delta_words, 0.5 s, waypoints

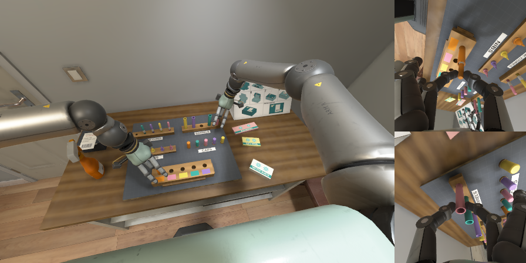R 126 592 606, -26 96 1, -17 -4 -99, 14, tips 0 -16 144, 23 97 133, 0 15 146, -23 97 133. L -182 542 274, 26 96 10, -49 4 87, 6, tips 0 14 144, 23 -78 144, 0 -10 146, -23 -78 144. Base. Camera 713, 0 78 63, 100 0 0

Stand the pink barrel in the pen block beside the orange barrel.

R left 1 up 26 close 14t500509497i500488508m500485494r500488508 L down 26 open 4t500502500i500500500m500498500r500500500 B500500500
